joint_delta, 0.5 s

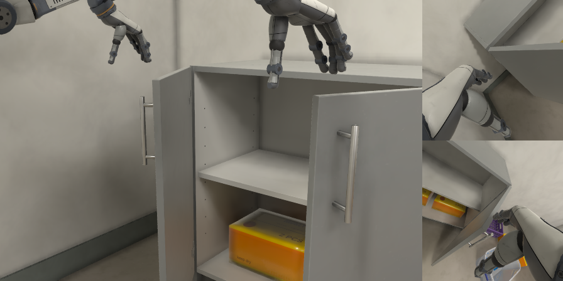R joints -45 27 45 118 49 -47 -5, 274 -452 838, 14 -6 -99, 95 -28 15, 96, tips 15 -12 123, 21 106 124, 4 106 125, -13 107 122, -28 104 102. L joints 14 17 -4 99 21 -74 -4, 491 205 827, 0 0 -100, -98 19 0, 96, tips 15 12 123, 21 -106 124, 4 -106 125, -13 -107 122, -28 -104 102. Torso joints 591. Camera -332 -766 898, 75 61 -24, 63 -78 0

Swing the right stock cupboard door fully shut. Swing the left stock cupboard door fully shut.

R649476439275415654485500t500500500 L398452420544449572499500
